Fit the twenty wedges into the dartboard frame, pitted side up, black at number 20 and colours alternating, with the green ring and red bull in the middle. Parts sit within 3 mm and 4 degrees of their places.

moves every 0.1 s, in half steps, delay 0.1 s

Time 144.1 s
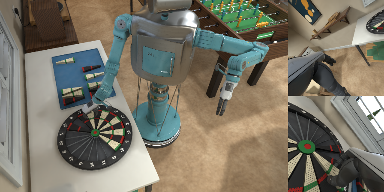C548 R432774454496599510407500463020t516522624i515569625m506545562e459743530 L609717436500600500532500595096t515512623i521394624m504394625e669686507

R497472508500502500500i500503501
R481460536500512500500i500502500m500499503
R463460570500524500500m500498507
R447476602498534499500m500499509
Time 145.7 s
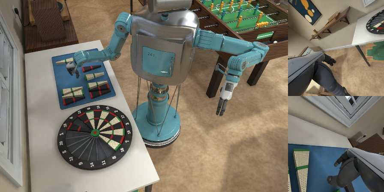C548 R390765538503600503417501556022t515521624i515573626m507543574e456744573 L609717436500600500532500595096t515512623i521394624m504394625e669686507

R435500629500544503500e488488526
R435500629499544504500e482484521
R435502629499542504500e474482518
R436502627500542503500e467480515
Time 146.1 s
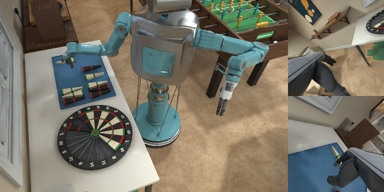C548 R377765565502600501439501579022t515521624i515573626m507543574e453741578 L609717436500600500532500595096t515512623i521394624m504394625e669686507

R440506622500540503500e462476512
R449518599500534503500e468480506
R463532574500524503500
R480538540500514503500
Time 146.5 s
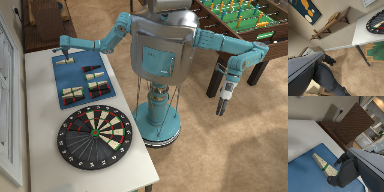C548 R366768589501600499462501592022t515521624i515573626m507543574e446736581 L609717436500600500532500595096t515512623i521394624m504394625e669686507

R492536514
R499524502
hold
hold
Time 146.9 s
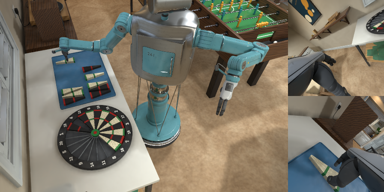C548 R364773592500600500465500594022t515521624i515573626m507543574e444736580 L609717436500600500532500595096t515512623i521394624m504394625e669686507

hold
hold
R500520497
R498534496500502500500
R498526499
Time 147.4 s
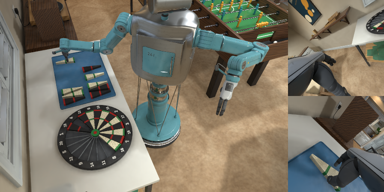C548 R364776592500600500465500594022t515521624i515573626m507543574e445737580 L609717436500600500532500595096t515512623i521394624m504394625e669686507

hold
R500500500
R500500500
Rt500502500i500496500
R500502500t500504500i500494500
